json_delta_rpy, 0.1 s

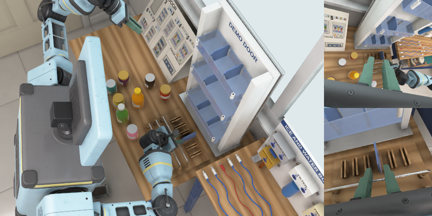R 495 86 104, 67 20 -71, 29 -96 0, 24. L 366 404 527, 64 -33 -69, -8 -92 37, 18. Base. Camera 253 -499 1712, 11 42 -90, 98 -18 4

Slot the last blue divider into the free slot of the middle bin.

{"right": {"position": {"x": 5.2, "y": 1.5, "z": -7.7}}}
